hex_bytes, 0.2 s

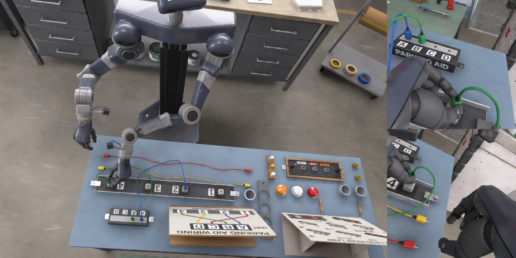R -337 1203 504, 13 99 -9, -23 -6 -97, 13, tips 15 27 125, 16 67 126, 6 43 74, -10 40 66, -21 39 59. L -249 1281 354, -63 69 -36, -49 1 87, 3, tips 15 -34 124, 16 -59 125, 7 -45 62, -10 -43 56, -22 -42 51. Base. Camera 1348, 10 89 45, 99 -11 0

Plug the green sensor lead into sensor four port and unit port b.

800800800800800800DDB8008008008008008008008008008008008008008008007D4806824800800800FFF800800800800800800800800800800800800800800800800800800
